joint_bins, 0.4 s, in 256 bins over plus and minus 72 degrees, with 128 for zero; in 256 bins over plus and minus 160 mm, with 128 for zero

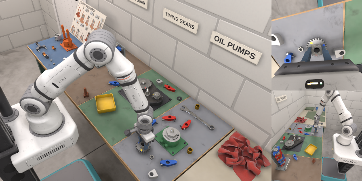R joints 39 42 117 0 21 -35, 418 -292 41, 0 0 -100, 6 100 0, 37. Torso joints 558. Base. Camera 0 -792 1009, 43 59 -68, 81 -58 1

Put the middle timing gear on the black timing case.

117 112 135 128 122 118 66 128 128 128 128
